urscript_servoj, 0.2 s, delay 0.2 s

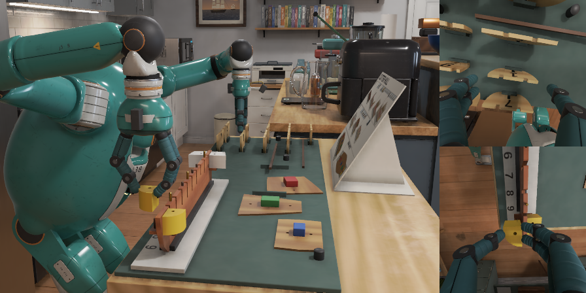R joints 109 125 -76 96 108 -99 -2, 351 -577 141, 0 0 -100, 100 1 0, 25, tips 0 -21 145, 12 21 147, -12 21 146. L joints 101 81 -49 125 -74 101 -13, 407 221 97, 0 0 -100, 11 -99 0, 115, tips 0 67 146, 12 -65 146, -12 -65 147. Torso joints 380. Base. Camera 597 -1305 384, -16 96 -23, 99 17 0
servoj([1.9055, 2.1831, -1.3184, 1.6776, 1.8924, -1.7247, -0.0355]) # right
rq_move(204) # right
set_thumb([0.000, -0.021, 0.145]) # right
set_index([0.012, 0.021, 0.147]) # right
set_middle([-0.012, 0.021, 0.146]) # right
servoj([1.7575, 1.4076, -0.8547, 2.1824, -1.2848, 1.7708, -0.2201]) # left
rq_move(23) # left
set_thumb([0.000, 0.067, 0.146]) # left
set_index([0.012, -0.065, 0.146]) # left
set_middle([-0.012, -0.065, 0.147]) # left
set_torso([0.380])
set_base([0.000, 0.000, 0.0000])

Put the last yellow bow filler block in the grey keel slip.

servoj([1.8941, 2.1768, -1.3402, 1.6806, 1.8975, -1.6856, -0.0265]) # right
rq_move(234) # right
set_thumb([0.000, -0.013, 0.142]) # right
set_index([0.012, 0.013, 0.145]) # right
set_middle([-0.012, 0.016, 0.145]) # right
set_index([0.012, -0.065, 0.147]) # left
set_base([0.000, 0.000, 0.0001])
